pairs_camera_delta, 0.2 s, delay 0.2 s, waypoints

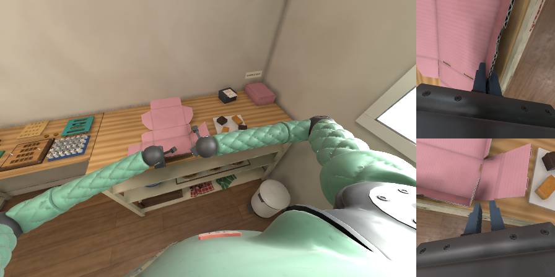R -49 36 748, -20 2 98, 78 -61 17, 16. L -263 114 802, -12 19 97, 21 96 -16, 3. Base. Head -15 49. Camera 712, 0 -65 -76

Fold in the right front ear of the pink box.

R: position x=-27 y=+14 z=-2 rotation rx=+0.1 ry=-1.3 rz=-27.3 grip=+8 | L: position x=+0 y=+1 z=+2 rotation rx=-0.5 ry=-0.1 rz=+0.2 grip=-3 | base forward=+0 left=+0 turn_left=+0.0 | head pan=+0.2 tilt=+0.0
